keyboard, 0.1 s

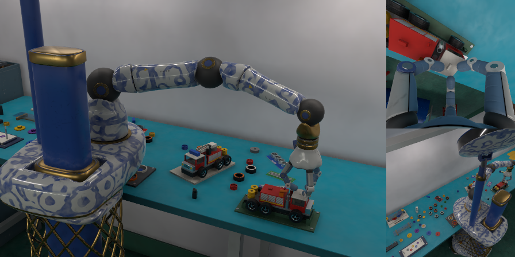R 340 663 1118, 3 100 -1, 90 -3 -43, 27, tips 0 -22 132, 19 11 132, -19 11 133. Base. Camera 757, 1 39 92, 100 -2 0

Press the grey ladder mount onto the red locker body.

> a3 r8 w15 x6 thumb 0 2 -1 index -4 -2 -2 middle 4 -2 -2
